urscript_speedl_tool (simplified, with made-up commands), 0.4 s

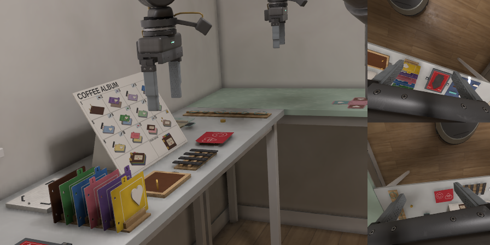R 314 164 1721, -1 100 0, -33 0 -94, 110. L -51 179 956, -1 100 0, -33 0 -94, 110. Base. Camera 499, -2 24 97, 100 8 0

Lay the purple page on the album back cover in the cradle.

right: speedl(in_tool([0.000, 0.000, 0.000, 0.00, 0.00, 0.00]), a=5)
right: rq_move(0)
left: speedl(in_tool([0.000, 0.000, 0.000, 0.00, 0.00, 0.00]), a=5)
left: rq_move(0)
set_base([0.233, 0.005, 0.111])
